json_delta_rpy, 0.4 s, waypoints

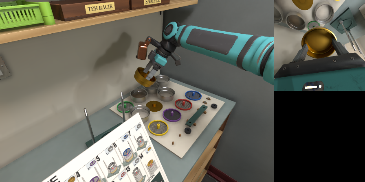R 807 18 1044, 29 46 -84, -85 52 -1, 82. Base. Camera 252 413 1407, 71 -43 -56, -54 -84 -3

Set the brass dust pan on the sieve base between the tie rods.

{"arm": {"position": {"x": -17.7, "y": 125.6, "z": 56.3}, "rotation": {"roll": 6.8, "pitch": -4.1, "yaw": 4.3}, "grip": 0.83}}
